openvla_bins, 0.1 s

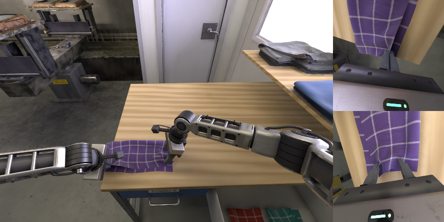R -1 186 599, -31 72 62, -12 -67 73, 54. L -236 215 560, -1 45 89, -3 89 -45, 2. Base. Head 0 43. Camera 1361, 0 -73 -68

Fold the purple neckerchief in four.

128 129 127 127 129 129 166 128 128 127 128 128 128 1 128 128 128 128 128
